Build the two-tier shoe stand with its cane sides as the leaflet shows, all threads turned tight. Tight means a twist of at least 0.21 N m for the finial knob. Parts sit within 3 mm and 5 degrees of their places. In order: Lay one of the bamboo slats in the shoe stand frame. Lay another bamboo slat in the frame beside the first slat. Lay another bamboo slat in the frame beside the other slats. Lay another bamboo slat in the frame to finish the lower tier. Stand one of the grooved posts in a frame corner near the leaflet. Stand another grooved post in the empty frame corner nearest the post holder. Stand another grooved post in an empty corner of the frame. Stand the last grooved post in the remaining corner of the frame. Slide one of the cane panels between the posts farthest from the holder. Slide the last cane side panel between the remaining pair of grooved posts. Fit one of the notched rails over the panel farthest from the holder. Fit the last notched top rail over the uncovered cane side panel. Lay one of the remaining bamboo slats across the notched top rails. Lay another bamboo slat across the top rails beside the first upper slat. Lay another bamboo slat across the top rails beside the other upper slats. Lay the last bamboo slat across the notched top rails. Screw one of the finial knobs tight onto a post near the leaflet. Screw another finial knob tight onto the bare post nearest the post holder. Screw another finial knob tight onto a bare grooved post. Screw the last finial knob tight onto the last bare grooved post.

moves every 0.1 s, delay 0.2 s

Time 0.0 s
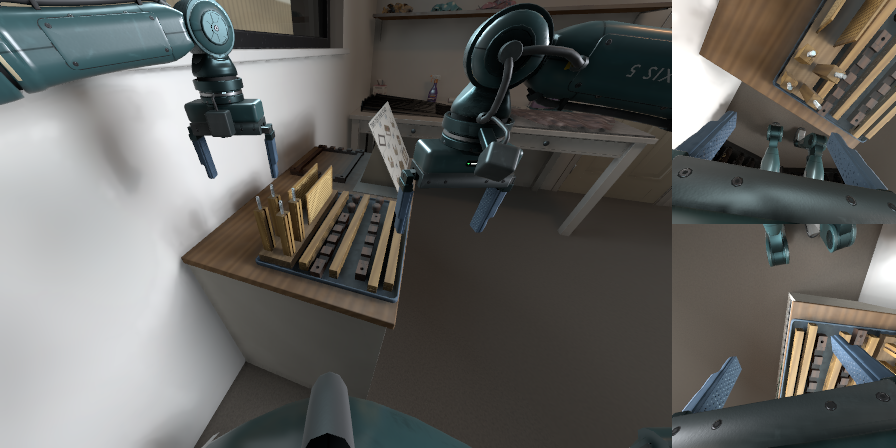C538 R538556317499600500400499499110e606512285 L454551351500600500600500501110e408507293 E499538

hold
E490502
E465508
E431515
E401521
E384525
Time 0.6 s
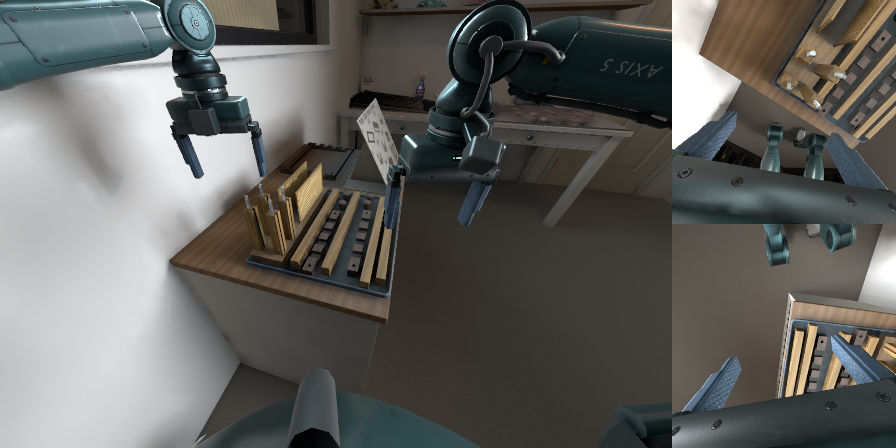C540 R527555322499600500401499487110e598512298 L439550345500600500599500513110e400506282 E492540

E385525
E405521
E439513
hold
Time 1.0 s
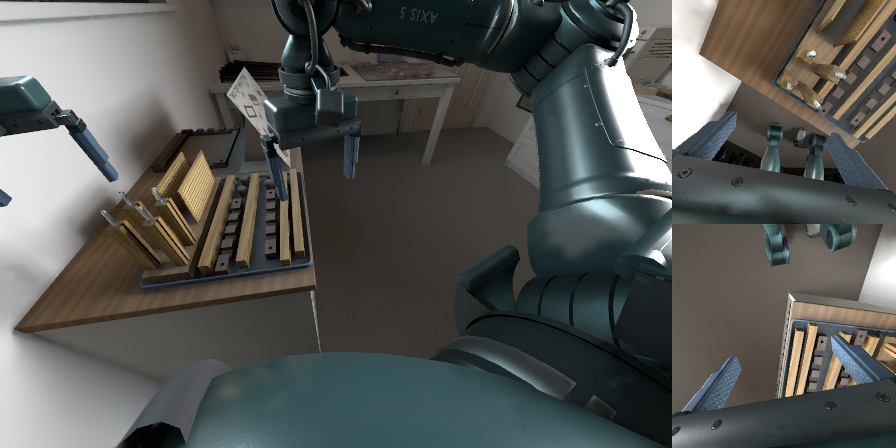C546 R481553326500600500418499442110e554510338 L391548305500600500582500558110e387504231 E464546

hold
hold
hold
hold
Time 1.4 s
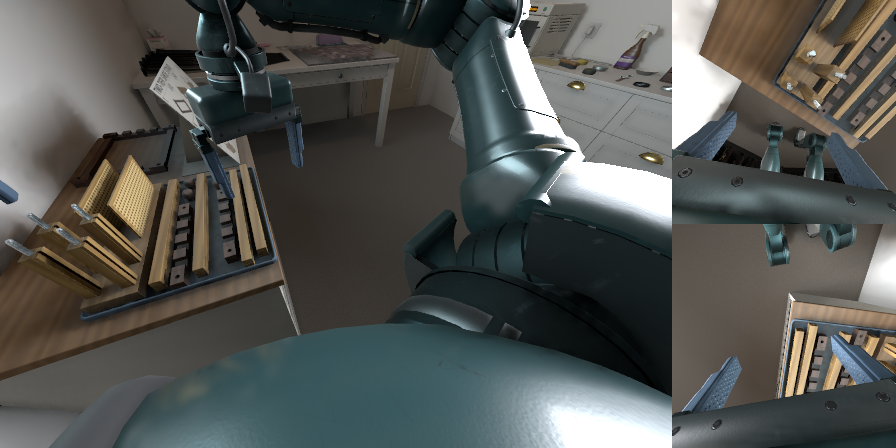C547 R470553323500600500425499434110e542509343 L384548294500600500575500566110e387503220 E458547

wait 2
R500497500 L500497500
R500492500e500492500 L500492500e500492500
R500485500e500484500 L500485500e500484500
R500480500e500480500 L500480500e500480500
R500476500e500479500 L500475500e501479501
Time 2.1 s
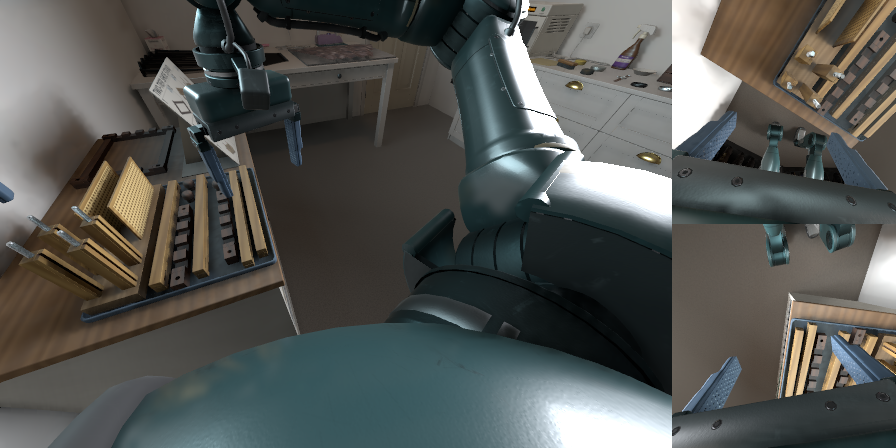C547 R470552323500600500425499434110e542509343 L384547294500600500575500566110e387503220 E458547

R500475500e500478499 L500475500e501478501
R500478500e500479500 L500478500e500479500
R500480500e500480500 L500481500e500480500
R500480500e500480500 L500480500e500480500
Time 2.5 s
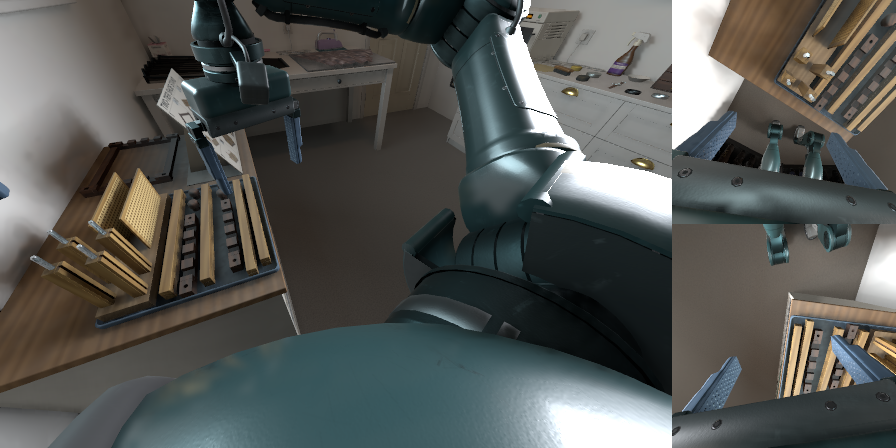C547 R470551324500600500425500434110e542509343 L384546294500600500575500566110e388503220 E458547

R500481500e500480500 L500481500e500480500
R500480500e500480500 L500480500e500480500
R500480500e500480500 L500480500e500480500
R500480500e500480500 L500480500e500480500
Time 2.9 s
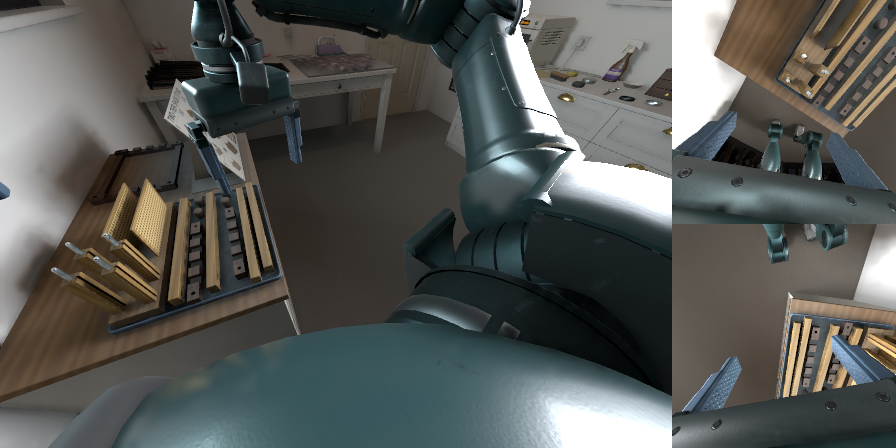C547 R470551323500600500425500434110e542508343 L384546294500600499575500566110e388503220 E458547

R500481500e500480500 L500481500e500480500
R500481500e500480500 L500481500e500480500
R500481500e500480500 L500481500e500480500
R500480500e500481500 L500480500e500480500
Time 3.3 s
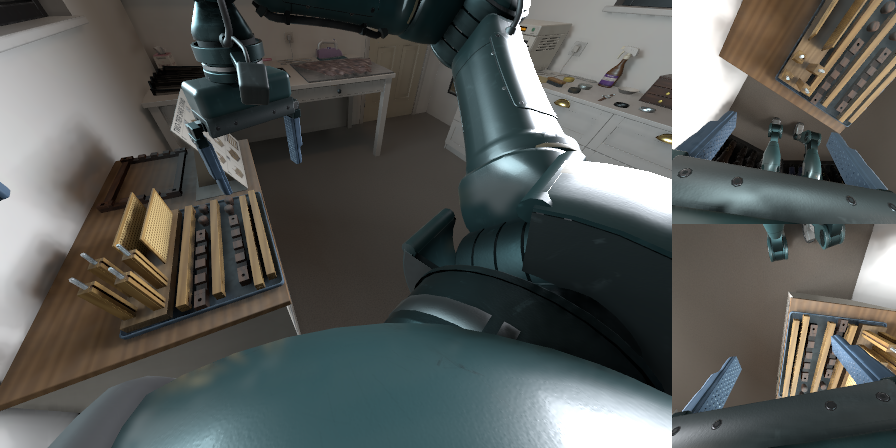C547 R470551323500600500425499434110e542508343 L384546294500600499575500566110e388503220 E458547

R500481500e500481500 L500481500e499481500
R500485500e500482501 L500485500e499482500
R500491500e500487501 L500491500e498487499
hold
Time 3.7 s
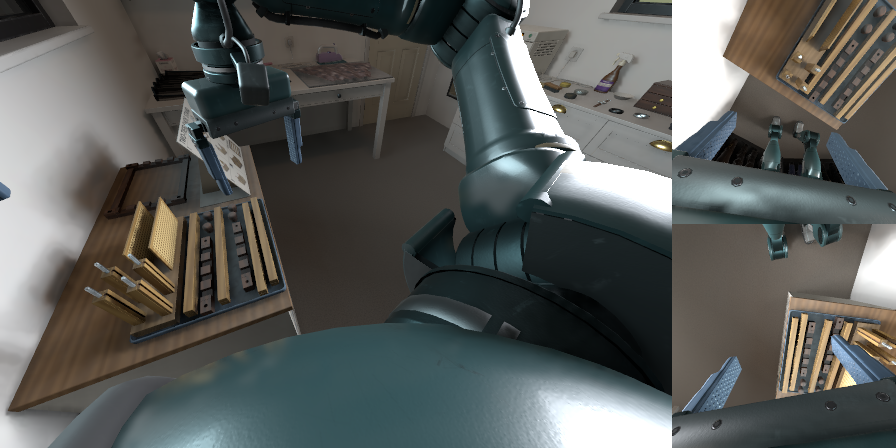C547 R470552323499600500425499434110e542509343 L384547294500600500575500566110e387503220 E458547

hold
R500500500
L500499500
hold
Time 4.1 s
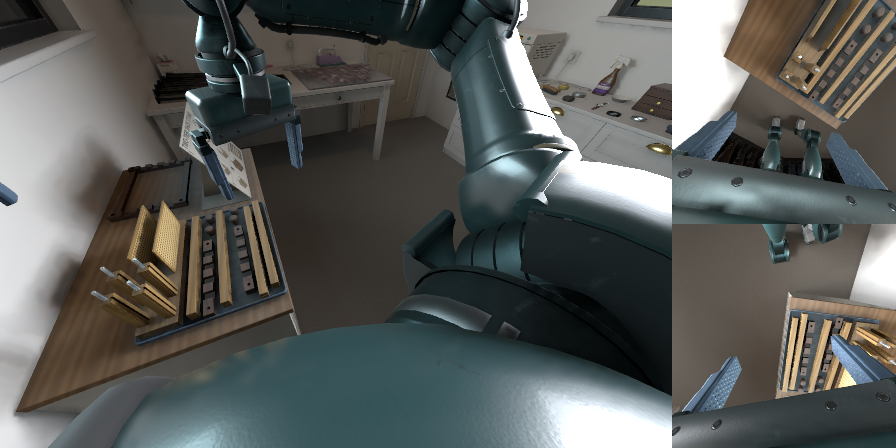C547 R470553323500600500425499434110e542509343 L384548294500600500575500566110e387504220 E458547

hold
B500499501
B499498502
B499496504
B499495505
B499494507
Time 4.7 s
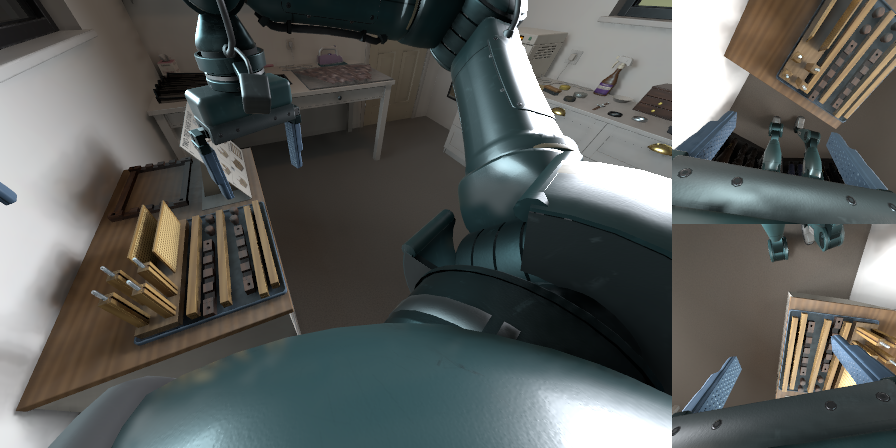C547 R470553323500600500425500434110e542509343 L384548294500600500575500566110e387503220 E458547

B498493508
B498491509
B498490510
B498489512
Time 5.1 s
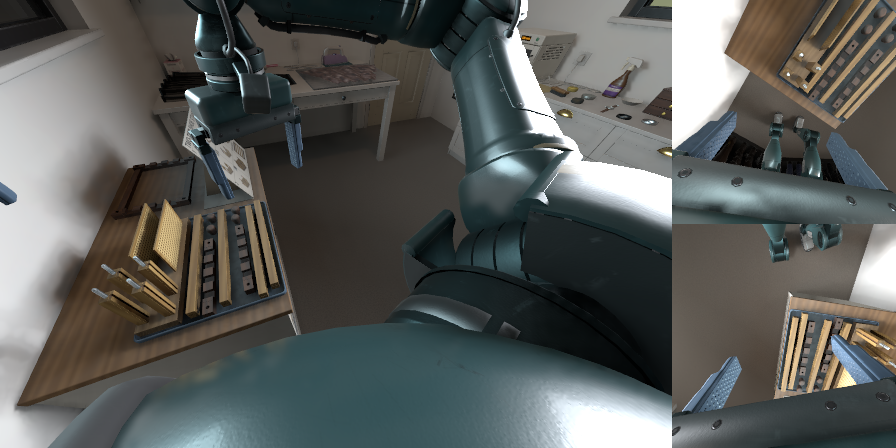C547 R470553323500600500425500434110e542509343 L384548294500600500575500566110e387503220 E458547

B497488514
B497486515
B497485516
B496484517
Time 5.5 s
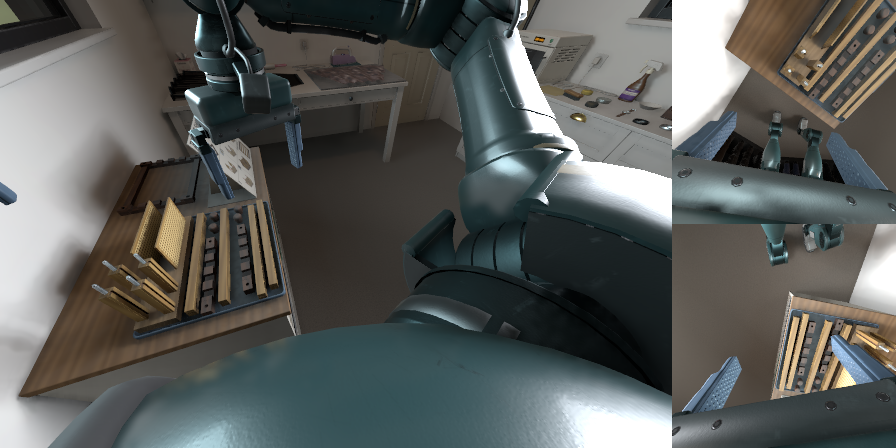C547 R470553323500600500425500434110e542509343 L384548294500600500575500566110e387503220 E458547

B496483518
B496481520
B496480522
B496479522
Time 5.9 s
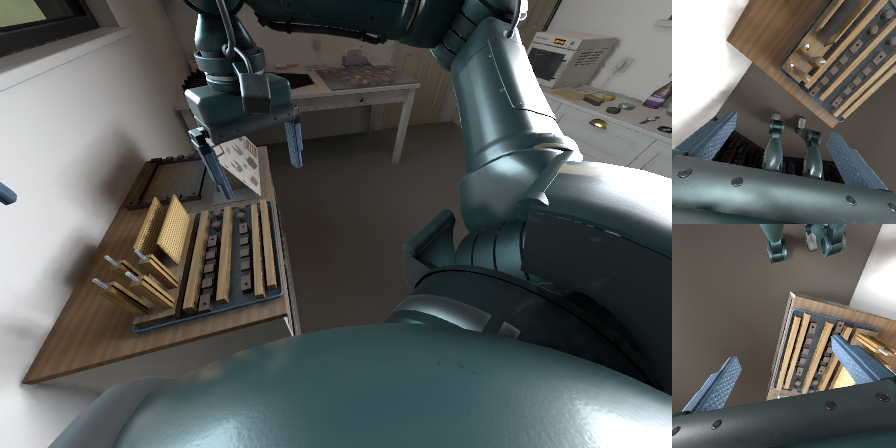C547 R470553323500600500425500434110e542509343 L384548294500600500575500566110e387504220 E458547

B495478523
B495477525
B495476526
B495475527
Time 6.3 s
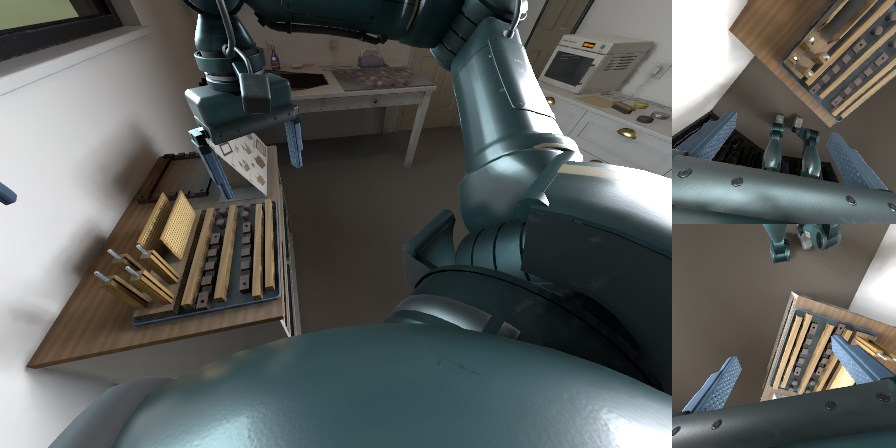C547 R470553323500600500425500434110e542509343 L384548294500600500575500566110e387503220 E458547

B495473528
B494472529
B494472530
B494471531
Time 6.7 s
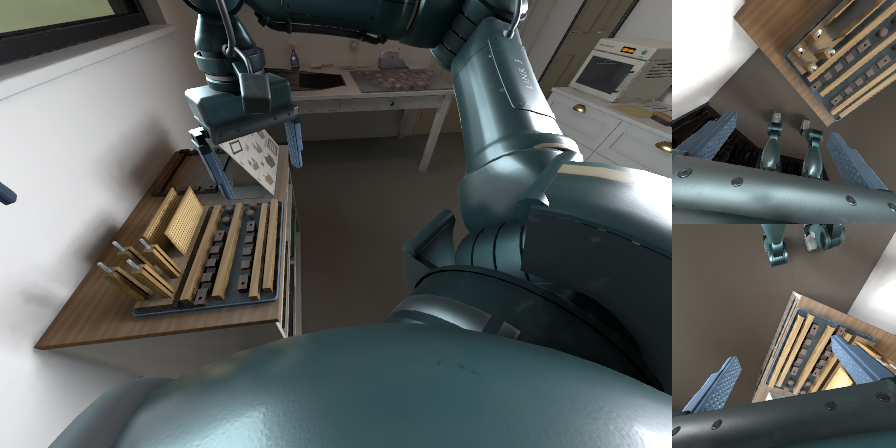C547 R470553323500600500425500434110e542509342 L384548294500600500575500566110e386503220 E458547

B494470532
B494469533
B494468534
B493467535
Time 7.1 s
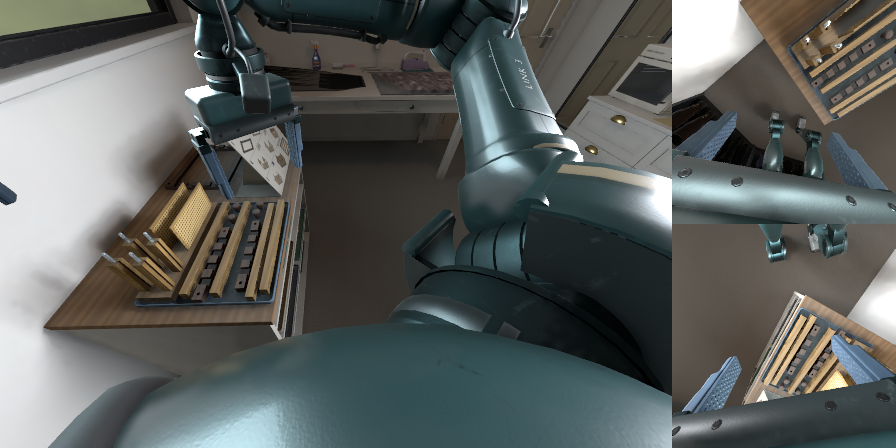C547 R470553323500600500425500434110e542509343 L384548294500600500575500566110e387503220 E458547

B493466536
B493466537
B493465537
B493464538
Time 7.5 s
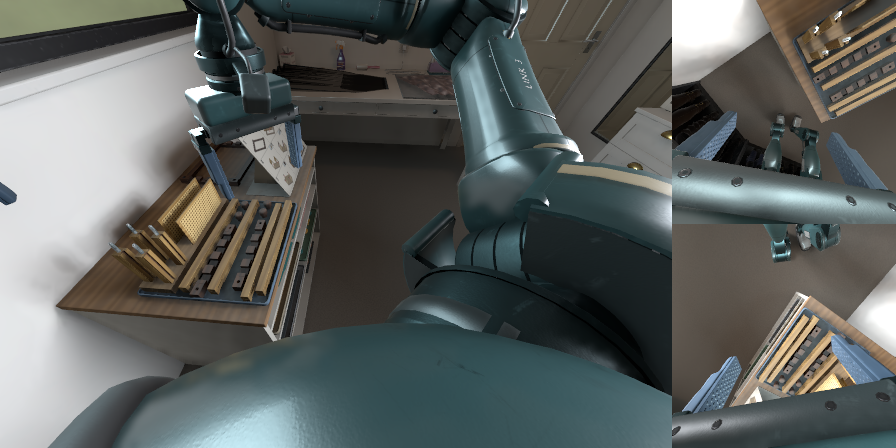C547 R470553323500600500425500434110e542509343 L384548294500600500575500566110e387503220 E458547

B493463539
B493463540
B493463540
B493462540
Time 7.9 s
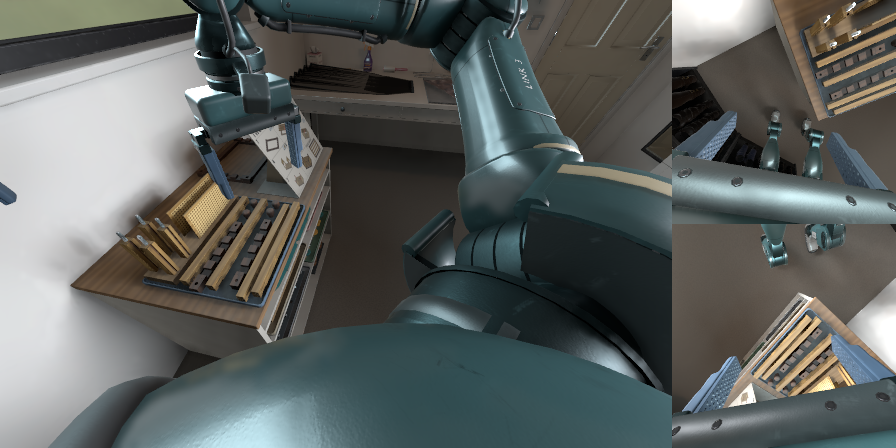C547 R470553323500600500425500434110e542509343 L384548294500600500575500566110e387503220 E458547

B492461541
B492460542
B492460542
B493460543
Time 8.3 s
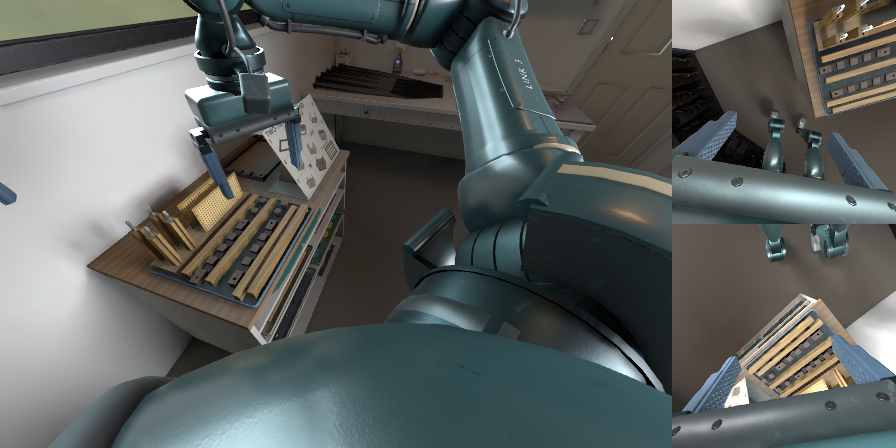C547 R470553323500600500425500434110e542509343 L384548294500600500575500566110e387503220 E458547

B493460543
B492459544
B492459544
B492459544
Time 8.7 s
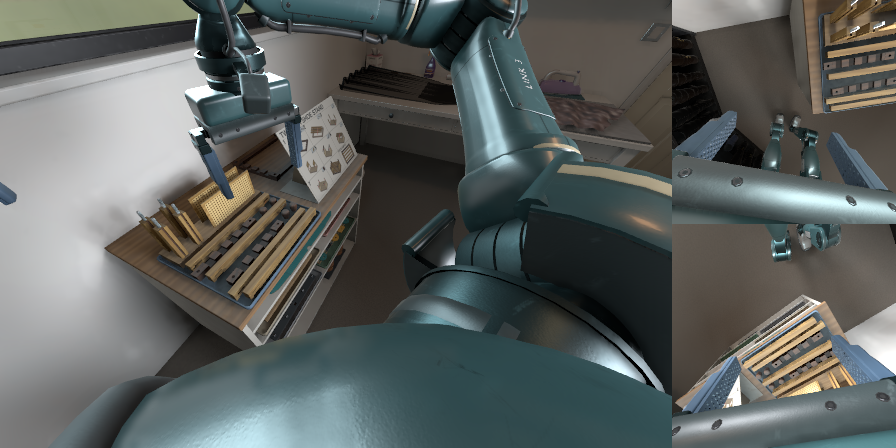C547 R470553323500600500425500434110e542509343 L384548294500600500575500566110e387503220 E458547

B492459543
B492458544
B492458544
B492458545
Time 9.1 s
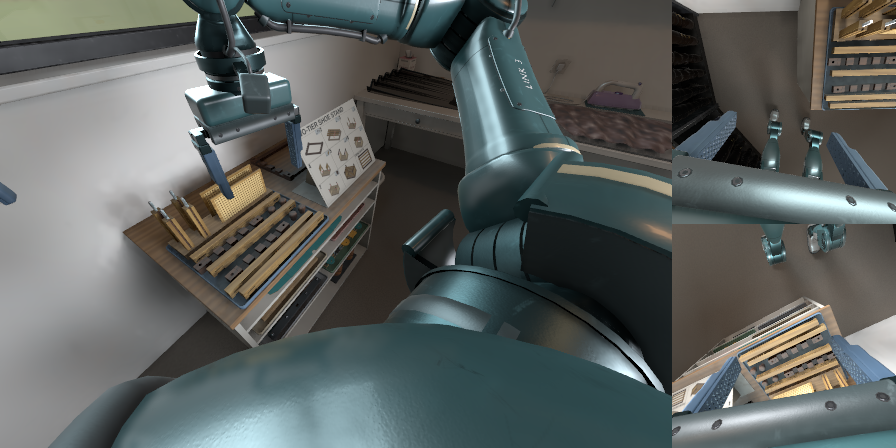C547 R470553323500600500425500434110e542509341 L384548294500600500575500566110e385503221 E458547

B492458545
B492459544
B492459544
B492458544
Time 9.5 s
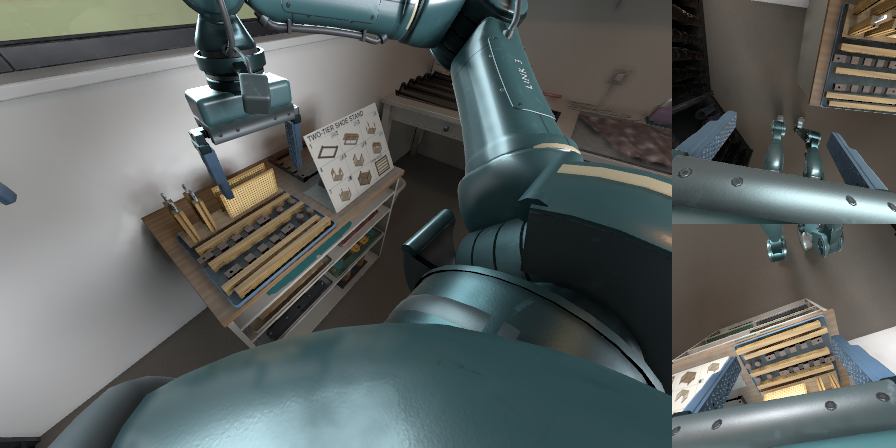C547 R470553323500600500425500434110e542509343 L384548294500600500575500566110e387503220 E458547

B492458544
B492458544
B493459544
B493460544
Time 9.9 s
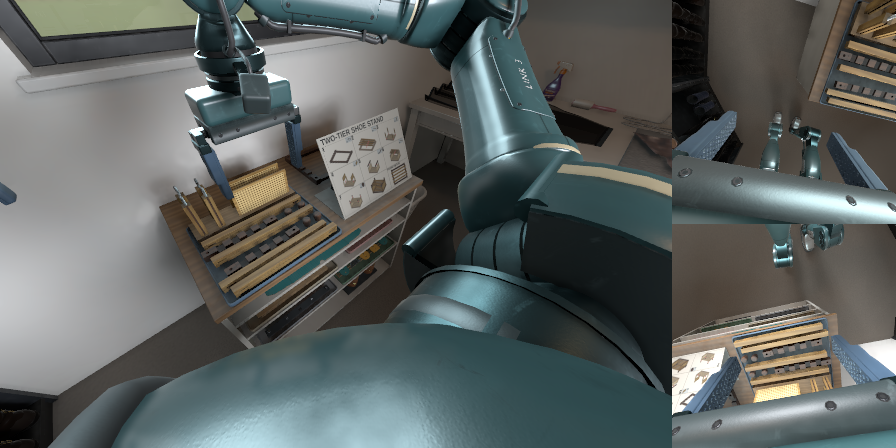C547 R470553323500600500425500434110e542509343 L384548294500600500575500566110e387503220 E458547

B492460543
B492459543
B492460542
B492460542
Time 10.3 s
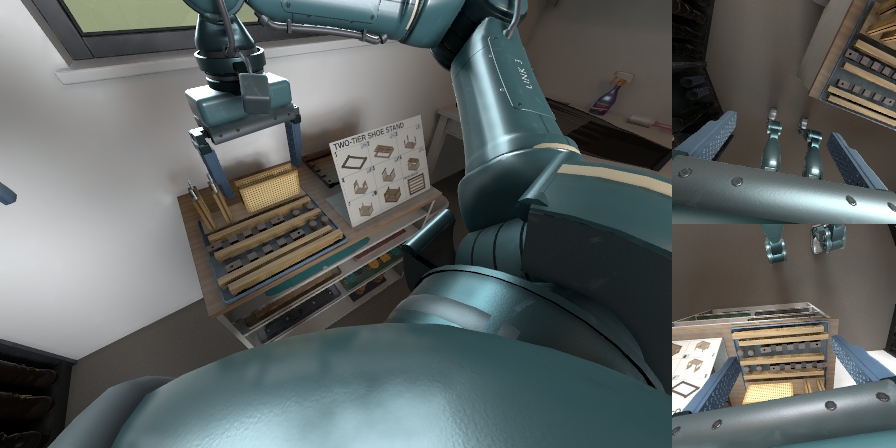C547 R470553323500600500425500434110e542509343 L384548294500600500575500566110e387503220 E458547

B492461541
B493462541
B493462541
B493463540
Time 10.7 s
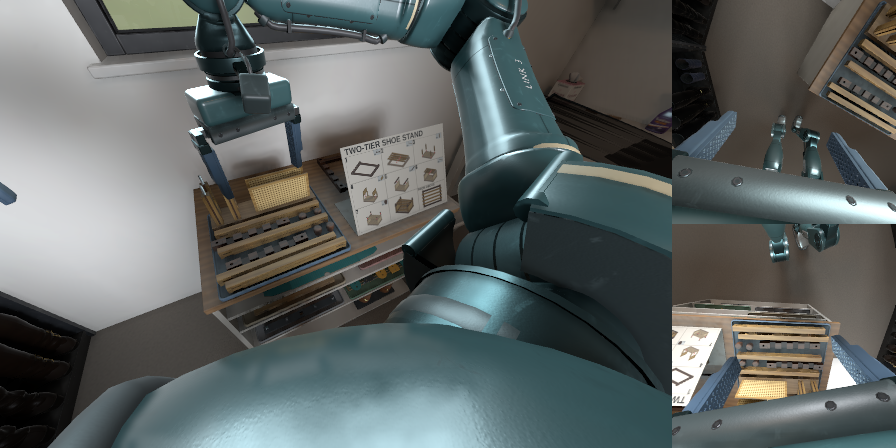C547 R470553323500600500425500434110e542509343 L384548294500600500575500566110e387503220 E458547

B493463539
B493464539
B493464538
B493465537
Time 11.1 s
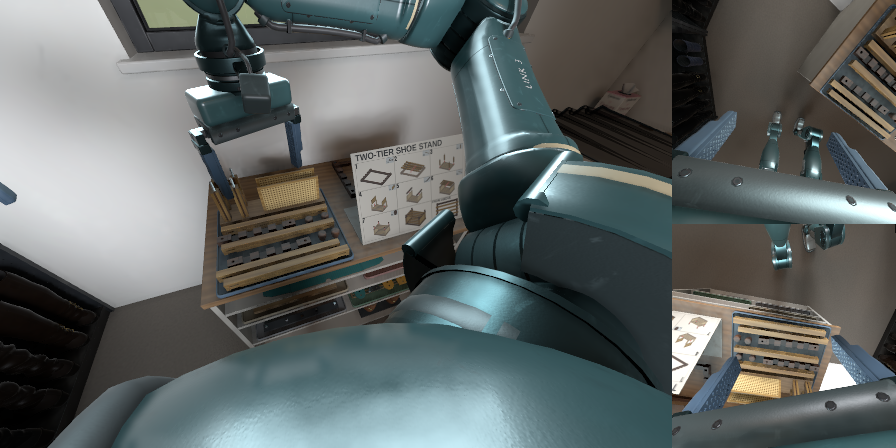C547 R470553323500600500425499434110e542509342 L384548294500600500575500566110e385503220 E458547

B493466536
B493467535
B494468534
B494469534
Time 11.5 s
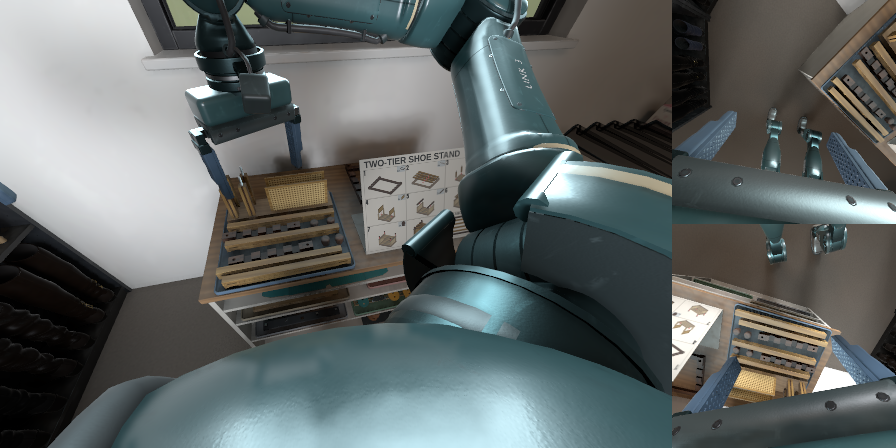C547 R470553323500600500425500434110e542509343 L384548294500600500575500566110e387503220 E458547

B494469533
B494470532
B494471531
B494472530
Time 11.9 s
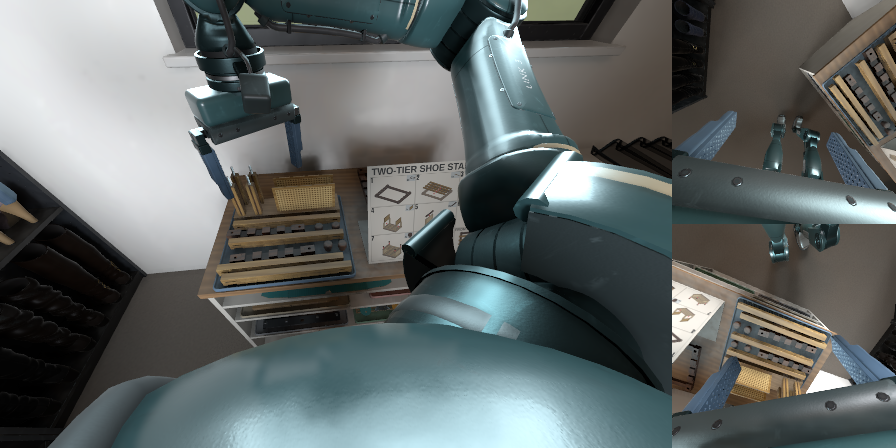C547 R470553323500600500425500434110e542509343 L384548294500600500575500566110e387503220 E458547

B494473529
B495474527
B495475526
B495476525
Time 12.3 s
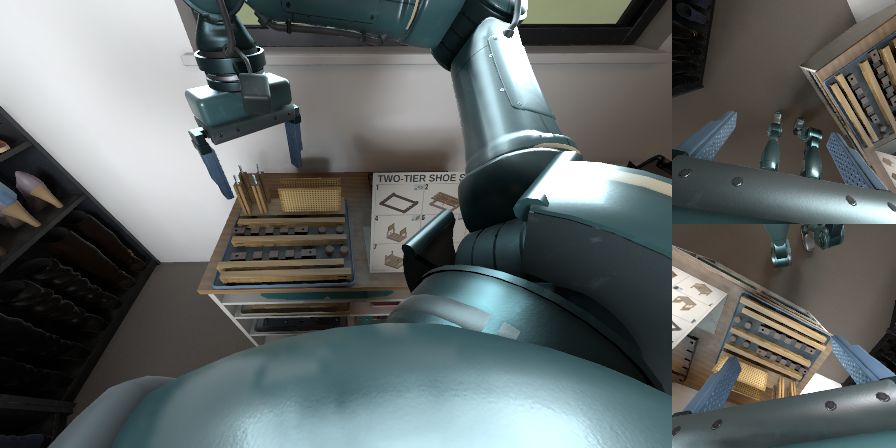C547 R470553323500600500425500434110e542509343 L384548294500600500575500566110e387503220 E458547

B495478524
B495479523
B496480522
B496481521
